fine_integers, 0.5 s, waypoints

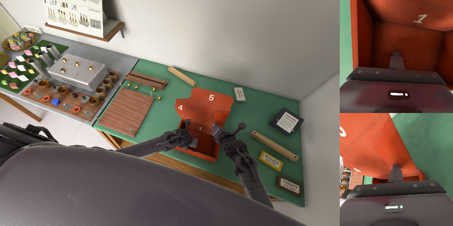R 524 -68 122, 71 38 -60, 4 -86 -50, 0. L 429 35 17, 33 -12 -94, 3 -99 13, 0. Base. Camera 112 25 840, 48 18 -86, 36 -93 0
52422,-6766,12235,-24252,2274,-10203,0,42914,3497,1724,29712,831,4974,0,0,0,0

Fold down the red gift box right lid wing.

49470,-6782,11505,-25323,1725,-9174,44,42940,3940,2762,29761,810,4826,16,18,5,6
